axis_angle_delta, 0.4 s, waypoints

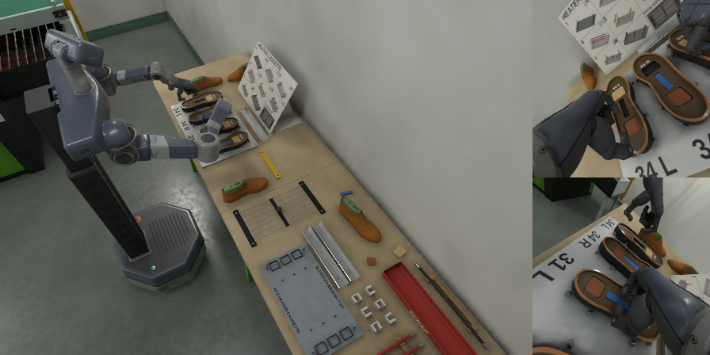R 510 54 888, 0 -2 -100, -1 100 -2, 9, tips 18 29 107, 18 63 108, 6 43 69, -10 41 62, -22 40 56. L 454 293 922, 1 0 -100, -100 0 -1, 24, tips 17 -19 107, 16 -74 107, 6 -43 74, -10 -40 66, -21 -40 60. Base. Camera 164 -1225 2129, 27 55 -79, 89 -46 -2

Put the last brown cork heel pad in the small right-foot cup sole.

right position: 0.0 0.0 1.2; gripper: 1.0; thumb: 0.0 0.0 0.0; index: 0.0 0.1 0.0; middle: 0.0 0.0 0.4; ring: 0.0 0.0 0.3; little: 0.0 0.0 0.1
left gripper: 2.4; thumb: 0.0 0.0 0.0; index: 0.0 0.1 0.0; middle: 0.0 0.0 0.0; ring: 0.0 0.0 0.0; little: 0.0 0.0 0.0
base: 0.0 0.0 0.0
